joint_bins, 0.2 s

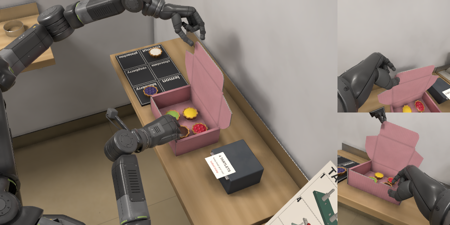R joints 78 38 -70 123 -161 71 -94, 553 -34 78, 43 38 -82, 88 0 47, 10, tips 15 29 124, 15 65 126, 6 43 74, -10 40 66, -21 39 60. L joints 107 36 -71 72 87 -47 45, 705 113 277, 23 -67 -71, -95 -1 -30, 13, tips 15 -27 124, 15 -66 125, 6 -43 74, -10 -40 66, -22 -39 59. Torso joints 184. Base. Camera 252 -736 985, 27 62 -74, 92 -39 1

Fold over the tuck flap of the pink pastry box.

134 131 113 126 122 122 140 13 128 129 128 128 125 128 128 128 128 128 128 128 128 128 128 125 127 126 131 123 132 134 22 128 128 127 128 128 127 128 128 128 128 129 127 128 128 128 128 128 128 128
